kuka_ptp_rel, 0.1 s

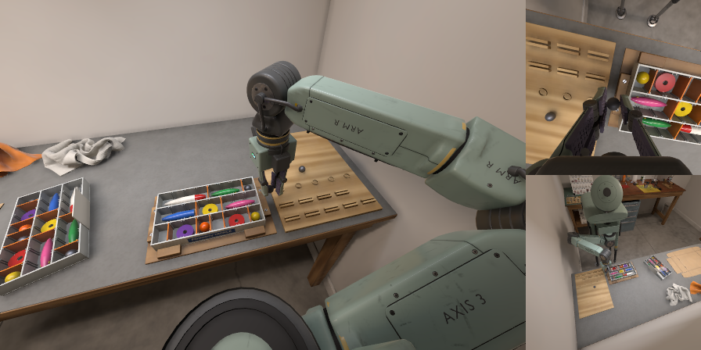R joints 90 110 -68 128 -61 94 31, 543 -118 882, 1 -1 -100, -20 98 -1, 21. Torso joints 531. Base. Head -14 46. Camera 234 -20 1261, 67 -17 -72, -24 -97 0

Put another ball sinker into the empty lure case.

PTP_REL {A1 -3.68, A2 -0.84, A3 1.25, A4 1.46, A5 0.34, A6 0.66, A7 5.39}
GRIP(15.5)
